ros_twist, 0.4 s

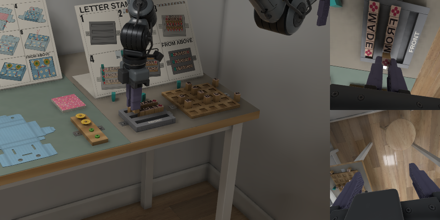R 617 -31 317, 0 0 -100, 0 -100 0, 94. L 133 233 60, 0 0 -100, 0 -100 0, 15. Base. Camera -544 -1035 794, 47 75 -46, 86 -50 5

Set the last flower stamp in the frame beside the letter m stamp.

right_twist: {linear: {x: 0.000, y: 0.000, z: 0.000}, angular: {x: 0.00, y: 0.00, z: 0.00}}
right_gripper: {position: 0.094}
left_twist: {linear: {x: 0.001, y: -0.002, z: -0.047}, angular: {x: 0.00, y: 0.00, z: 0.00}}
left_gripper: {position: 0.008}
cmd_vel: {linear: {x: 0.000, y: 0.000}, angular: {z: 0.000}}
